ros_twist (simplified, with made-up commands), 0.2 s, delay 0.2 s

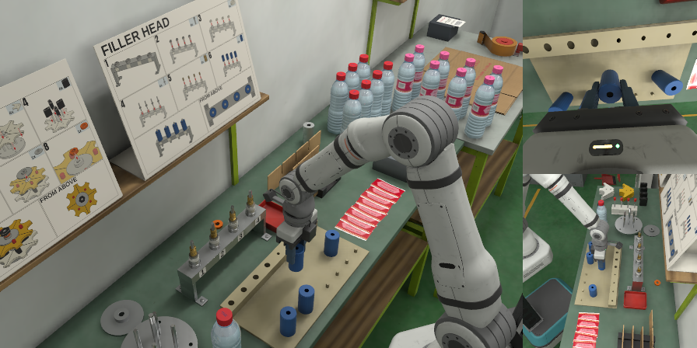R 272 -394 103, 0 0 -100, -79 -61 0, 37. Base. Camera 589 449 1084, -21 -75 -63, -96 27 -1

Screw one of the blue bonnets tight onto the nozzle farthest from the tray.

twist: {linear: {x: 0.184, y: -0.030, z: 0.132}, angular: {x: 0.00, y: 0.00, z: 0.00}}
gripper: {position: 0.000}
cmd_vel: {linear: {x: 0.000, y: 0.000}, angular: {z: 0.00}}
